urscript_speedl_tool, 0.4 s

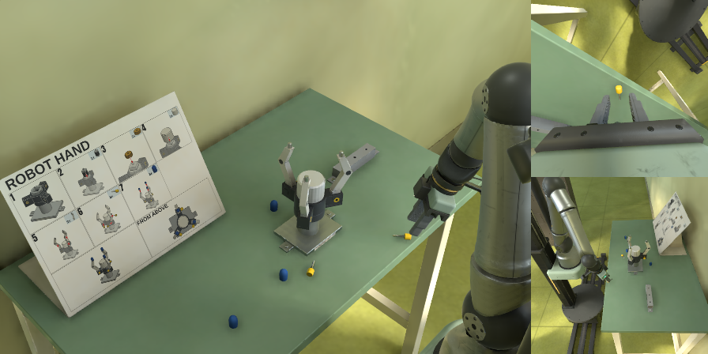R 328 1023 1032, -34 94 2, -7 0 -100, 34. Base. Camera 1073, 0 65 76, 100 0 0

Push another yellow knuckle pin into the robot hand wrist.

speedl(in_tool([0.013, 0.000, 0.038, 0.02, 0.02, 0.06]), a=5)
rq_move(176)
set_base([0.000, 0.000, 0.000])
